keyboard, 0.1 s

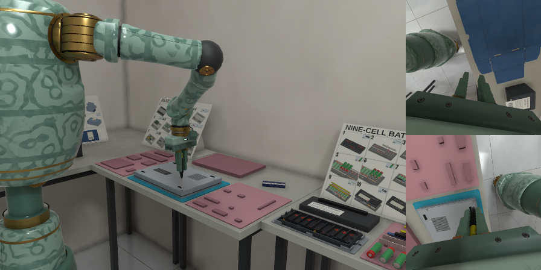R -72 387 1165, 3 100 0, -69 2 -72, 12. L -761 307 1356, 0 100 1, -25 -1 97, 22. Base. Camera 506, 0 22 97, 100 -1 0

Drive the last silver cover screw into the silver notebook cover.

R> e13 x12
